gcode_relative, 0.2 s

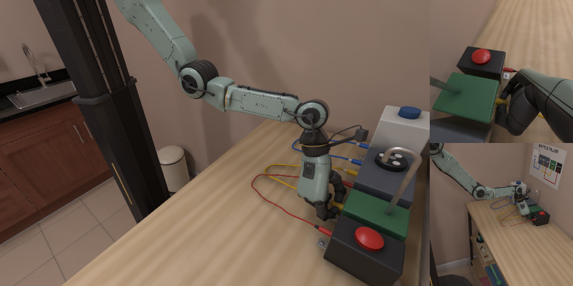R 743 -223 41, 59 14 -80, -45 -76 -46, 0, tips 20 42 128, 24 70 130, 8 53 77, -14 50 69. Base. Camera 580 -653 520, -30 77 -56, 95 30 -9

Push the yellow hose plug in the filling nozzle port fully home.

G91 G1 X0.0 Y0.0 Z0.0 A0.0 B0.0 C0.0 S0.3
